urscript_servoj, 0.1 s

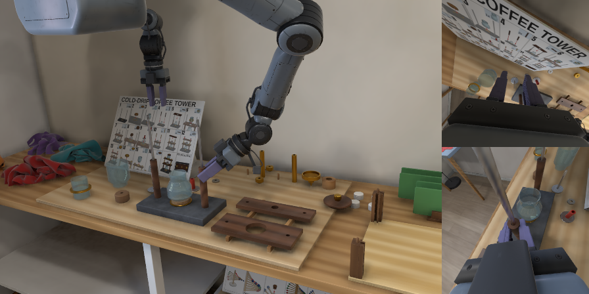R joints 58 29 -119 79 -36 33 6, 258 -74 142, -55 57 -61, 72 70 1, 20. L joints 84 56 -112 110 -66 -12 -8, 398 299 287, -1 0 -100, 49 -87 -1, 35. Torso joints 736. Base. Camera -488 -912 611, 66 67 -33, 70 -72 -7
servoj([1.0180, 0.5001, -2.0755, 1.3806, -0.6317, 0.5748, 0.0981]) # right
rq_move(202) # right
servoj([1.4599, 0.9732, -1.9507, 1.9230, -1.1511, -0.2097, -0.1447]) # left
rq_move(161) # left
set_torso([0.736])
set_base([0.000, 0.000, 0.0000])

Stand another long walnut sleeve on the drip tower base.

servoj([1.0184, 0.5004, -2.0753, 1.3815, -0.6320, 0.5750, 0.0983]) # right
rq_move(164) # right
